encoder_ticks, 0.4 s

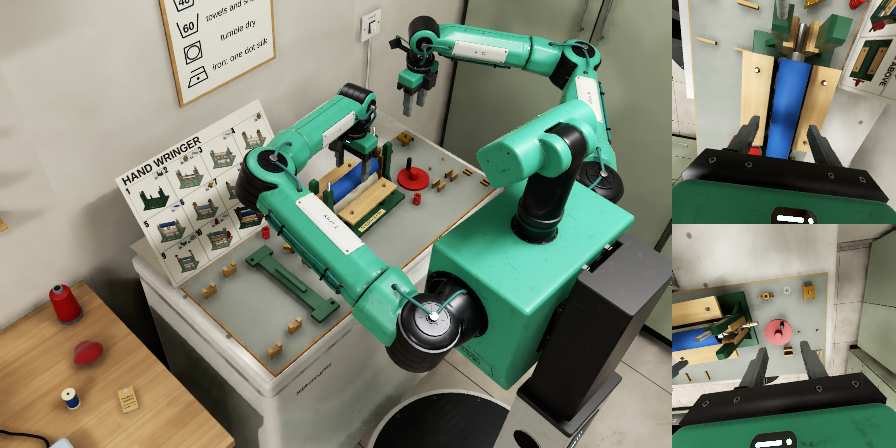R joints 100 53 -89 97 -83 98 -142, 602 -313 229, 0 0 -100, 12 -99 0, 48. L joints 104 6 -103 83 -75 80 -9, 585 -79 161, 1 0 -100, 99 12 1, 70. Torso joints 628. Camera -268 775 1267, 49 -46 -74, -67 -74 2
3191,2649,1032,3155,1107,3161,431,48,3228,2112,875,2988,1189,2959,1949,70,628

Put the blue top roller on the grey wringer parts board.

3192,2649,1033,3155,1108,3162,431,48,3204,2106,848,2989,1170,2925,1953,70,627
